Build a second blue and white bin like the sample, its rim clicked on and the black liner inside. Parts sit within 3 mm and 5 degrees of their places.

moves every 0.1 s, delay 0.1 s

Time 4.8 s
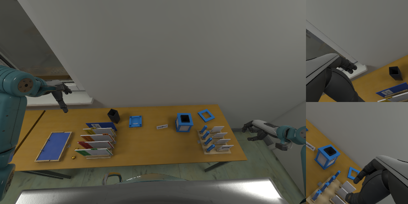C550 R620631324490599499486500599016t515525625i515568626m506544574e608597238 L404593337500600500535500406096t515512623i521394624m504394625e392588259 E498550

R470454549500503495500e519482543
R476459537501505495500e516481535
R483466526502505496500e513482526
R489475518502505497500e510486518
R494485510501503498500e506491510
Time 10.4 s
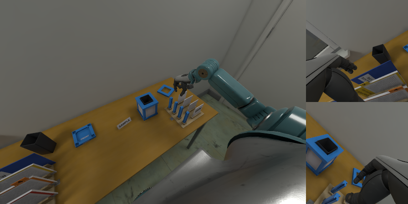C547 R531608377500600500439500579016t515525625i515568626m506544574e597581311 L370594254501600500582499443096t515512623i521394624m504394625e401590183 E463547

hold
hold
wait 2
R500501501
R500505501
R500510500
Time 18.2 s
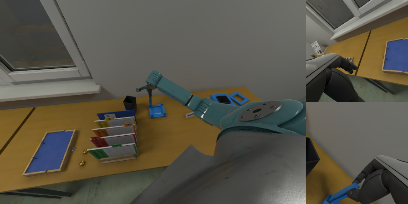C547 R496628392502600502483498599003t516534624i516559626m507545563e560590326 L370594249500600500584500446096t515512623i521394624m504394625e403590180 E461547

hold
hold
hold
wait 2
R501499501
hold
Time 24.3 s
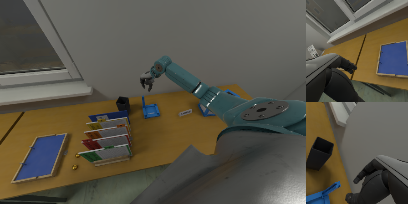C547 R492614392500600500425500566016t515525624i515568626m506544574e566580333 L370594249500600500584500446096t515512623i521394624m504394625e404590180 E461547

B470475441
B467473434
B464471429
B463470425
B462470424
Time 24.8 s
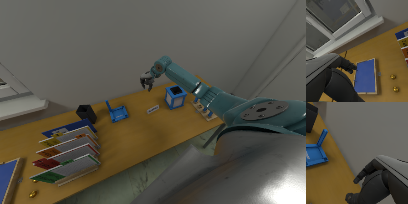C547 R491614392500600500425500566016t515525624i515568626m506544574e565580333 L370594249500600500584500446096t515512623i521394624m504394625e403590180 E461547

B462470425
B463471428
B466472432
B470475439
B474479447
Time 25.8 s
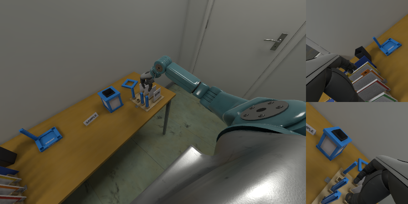C547 R491614392499600500425499566016t515525624i515568626m506544574e565580333 L369594249500600500584500446096t515512623i521394624m504394625e403590180 E461547

hold
hold
hold
hold
hold
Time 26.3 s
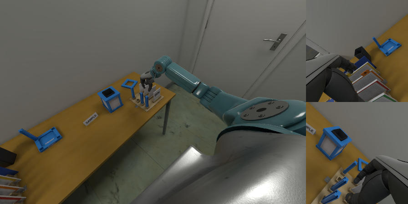C547 R491614392500600500425500566016t515525624i515568626m506544574e565580333 L370594249500600500584500446096t515512623i521394624m504394625e403590180 E461547

R500505499
R500512498
R499523497
R498531497
R499533497
R499529499500499500500
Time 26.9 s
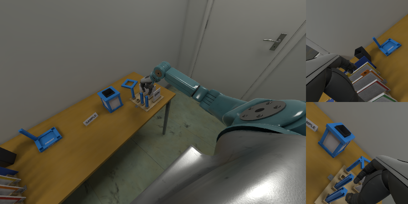C547 R491624391500600500425500566016t515525624i515568626m506544574e565584330 L370594249500600500584500446096t515512623i521394624m504394625e403590180 E461547

R500522500
R500515500
R500508499
hold
R500500500
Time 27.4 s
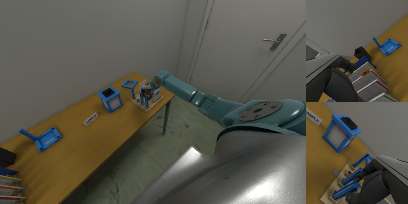C547 R491633390500600500424500565016t515525624i515568626m506544574e564586328 L370594249500600500584500446096t515512623i521394624m504394625e403590180 E461547

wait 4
R499500500
hold
hold
hold
Rt500504500i500494500
hold
Rt500504500i501494500
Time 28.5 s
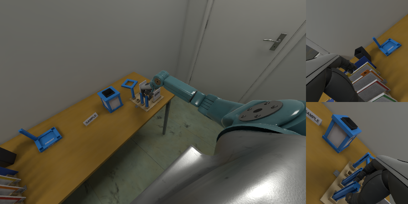C547 R491633390500600500424500565012t515527624i515565626m506544574e564586328 L370594249500600500584500446096t515512623i521394624m504394625e403590180 E461547

Rt500504500i501494500
Ri501494500
Rt500504500i501494500
Rt500501500i500497499
Rt500505498i500494497m500500499
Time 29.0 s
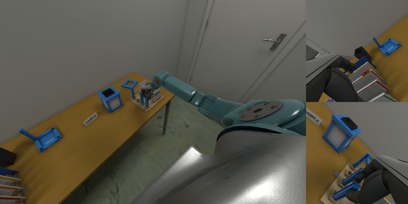C547 R491633390500600500424500565006t515531625i516559626m506544574e564586328 L370594249500600500584500446096t515512623i521394624m504394625e403590180 E461547

Rt500510497i501491496m500500497
Rt501511497i502490497
Rm500500497
Rm500500497
R500497500m500500497
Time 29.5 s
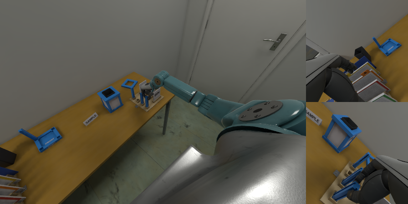C547 R491633390500600500424500565004t515531624i516557626m506544571e564586328 L370594249500600500584500446096t515512623i521394624m504394625e403590180 E461547

R500491500m500500497
R500480500
R500468500m500500497
R499456500500501500500
R499446500m500500497
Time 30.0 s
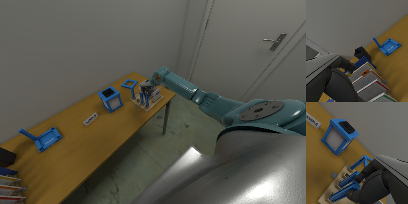C547 R491623390500600500424500565004t515531624i516557626m506544566e565583331 L370594249500600500584500446096t515512623i521394624m504394625e403590180 E461547

R496444498500504500500
R491448496500509500500m500501497
R483459493499515500500
R477473491499521499500
R475486490500523499500
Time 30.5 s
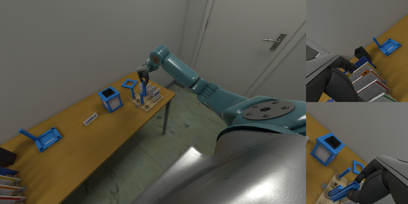C547 R485597388500600500436500577005t515531624i517557626m506545563e557577336 L370594249500600500584500446096t515512623i521394624m504394625e403590180 E461547

R476494490500521500500
R482499492500516500500
R488500495500511500500
R494500497501506500500
hold
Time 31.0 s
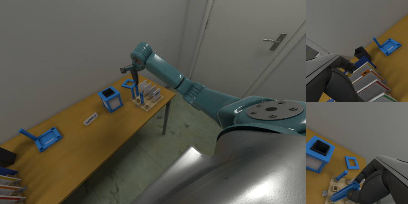C547 R476595384500600500462500593005t515531624i517557626m506545562e546578336 L370594249500600500584500446096t515512623i521394624m504394625e403590180 E461547

hold
R500500500500500500500
hold
B502502504
B508507514
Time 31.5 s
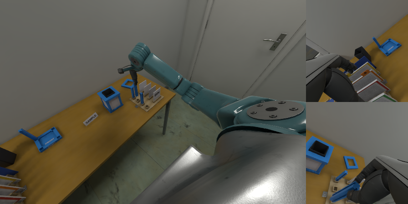C547 R476595384500600500463500593005t515531624i517557626m506545562e545578336 L370594249500600500584500446096t515512623i521394624m504394625e403590179 E461547

Rt503510497 B516514528
B524522542
R497501500 B531529553
B535534562
R499500500 B538537569
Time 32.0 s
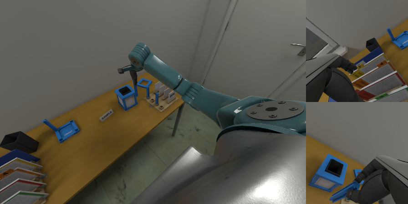C547 R476595384500600500463500593005t517532624i516558626m506545562e540578337 L370594249500600500584500446096t515512623i521394624m504394625e402590177 E461547

B539538572
B539538571
Rt500510497 B537536566
B533532559
B527526550
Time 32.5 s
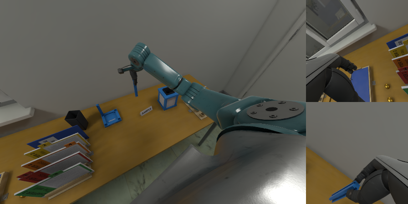C547 R476595384500600500463500593005t517532624i516558626m506545562e542578337 L370594249500600500584500446096t515512623i521394624m504394625e403590177 E461547

B520519538
B513512524
hold
hold
hold
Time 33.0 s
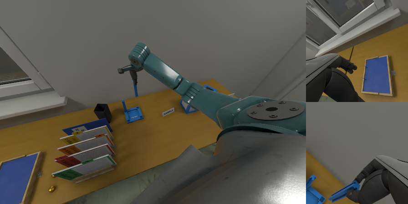C547 R476595384500600500463500593005t517532624i516558626m506545562e547578336 L370594249500600500584500446096t515512623i521394624m504394625e404590180 E461547

hold
hold
hold
hold
R500505501
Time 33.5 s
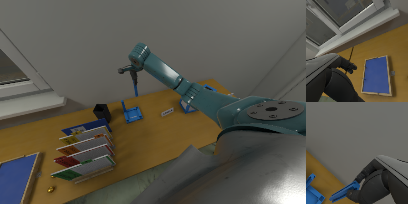C547 R476595384500600500463500593005t516532624i516558626m506545562e546578336 L370594249500600500584500446096t515512623i521394624m504394625e403590180 E461547

R498513503500499500500
R496525505501498500500
R495535507502497501500
R494545508502497501500
R493550509502497501500
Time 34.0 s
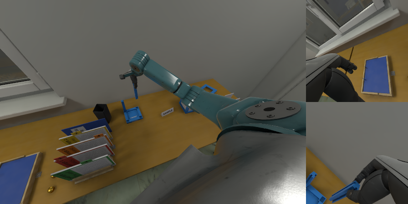C547 R474607387499600502460498592005t516532624i516558626m506545562e547583333 L370594249500600500584500446096t515512623i521394624m504394625e403590180 E461547

R495549506
R497542504501499500500
R499530502
R500518501
R500509500t500509497
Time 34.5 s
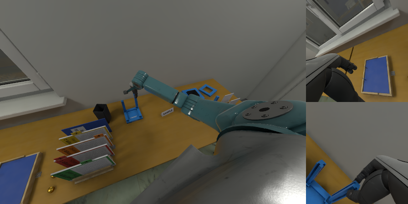C547 R472628389499600503458497591005t516532624i516558626m506545562e546588329 L370594249500600500584500446096t515512623i521394624m504394625e403590180 E461547

hold
hold
hold
hold
hold
R501499500
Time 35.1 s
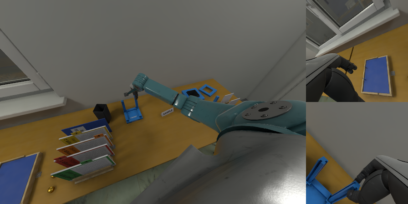C547 R472629389499600503458497591005t516532624i516558626m506545562e546588328 L370594249500600500584500446096t515512623i521394624m504394625e403590180 E461547

hold
hold
hold
R499502500
R498504501
hold
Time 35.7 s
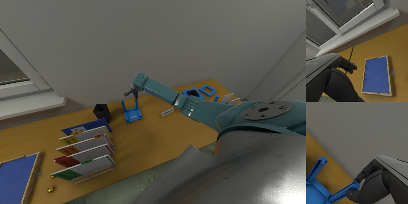C547 R472630389499600503458497591005t516532624i516558626m506545562e546588328 L370594249500600500584500446096t515512623i521394624m504394625e403590180 E461547

R499501500
hold
hold
hold
hold
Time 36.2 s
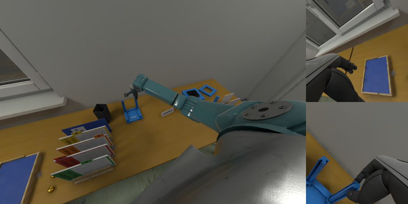C547 R472630389499600503458497591005t516532624i516558626m506545562e545588328 L370594249500600500584500446096t515512623i521394624m504394625e403590180 E461547

R500501500
R500503500
R500505500
R500505500
R500505500
R500505500
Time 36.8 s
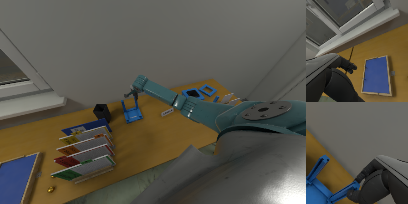C547 R472632389499600503458497591005t516532624i516558626m506545562e545589328 L370594249500600500584500446096t515512623i521394624m504394625e403590180 E461547

R500504500
R500503500
hold
hold
Rt501507498i501492497
Rt500502499i500497499
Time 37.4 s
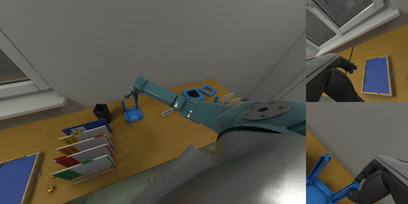C547 R472634389499600503458496591005t516532624i516557626m506545562e545589327 L370594249500600500584500446096t515512623i521394624m504394625e403590180 E461547

Rt500499500i500501500
Rt500499500i500502500
Rt500499500i500502500
Rt500498500i500502500
Rt500494500i499507500m500500502
Rt500494501i499509500m500497504
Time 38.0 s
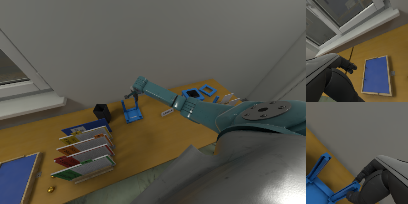C547 R472634389499600503458497591011t516528624i516562626m506545563e545589327 L370594249500600500584500446096t515512623i521394624m504394625e403590180 E461547

Rt500497501i499507500m500497506
Rt500500501m500500505
R500499500t500501500m500500504
R500494500
R500486500m500500502
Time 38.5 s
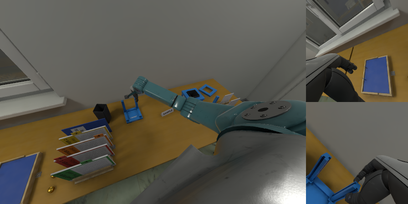C547 R472633389499600503458497591016t516525625i515569626m506543570e545589327 L370594249500600500584500446096t515512623i521394624m504394625e403590180 E461547

R500474500499500500500m500500502
R500465500498499500500m500500502e502487511
R502462500498497500500m500500502
R505466499498493499500m500500502
R510477497499486499500
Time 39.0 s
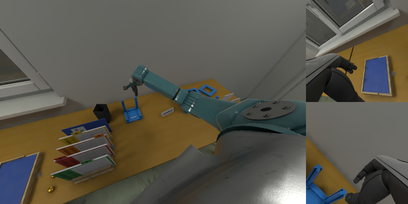C547 R473617389500600501454499589016t516525625i515569626m506543573e547584332 L370594249500600500584500446096t515512623i521394624m504394625e403590180 E461547

R513488495499480500500m500501502
R515497494499479500500
R514499495500481500500
R510500496500485500500
R506500498500491500500
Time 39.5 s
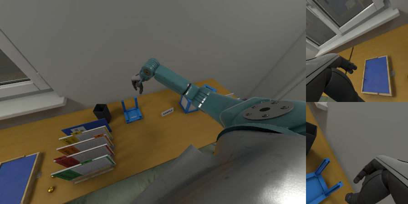C547 R479613386500600501427499568016t516525625i515569626m506544574e558581334 L370594249500600500584500446096t515512623i521394624m504394625e403590180 E461547

R503500499499496500500
hold
hold
hold
B499497496
B497491486
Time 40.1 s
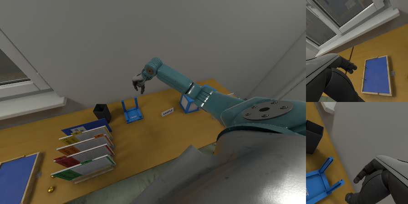C547 R480613386500600500425500566016t516525625i515569626m506544574e560580334 L370594249500600500584500446096t515512623i521394624m504394625e404590180 E461547

B495481472
B493471458
B490463445
B487458436
B486454431
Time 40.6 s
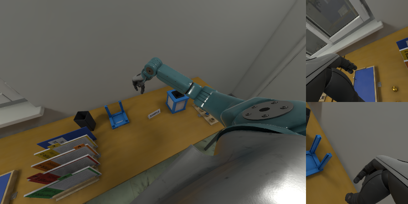C547 R480614386500600500425500566016t516525625i515569626m506544574e565580333 L370594249500600500584500446096t515512623i521394624m504394625e405590183 E461547

B486453429
B486454430
B487456434
B489461441
B491468452
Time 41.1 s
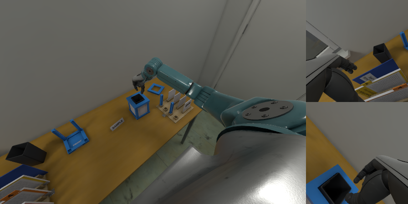C547 R480613386499600500425500566016t516525625i515569626m506544574e563580333 L370594249500600500584500446096t515512623i521394624m504394625e404590183 E461547

B493477465
B496487479
hold
hold
hold
